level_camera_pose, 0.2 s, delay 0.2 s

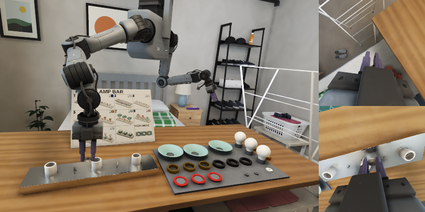R -225 352 566, -1 100 -7, -97 -3 -26, 24. L 458 275 1366, 49 87 -8, -44 17 -88, 14. Base. Camera 446, 2 26 97, 100 -8 0
R444588392499600493403497474024 L614569591549587492456517412014 B500500500

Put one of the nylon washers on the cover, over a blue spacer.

R431594393500600500401500489020
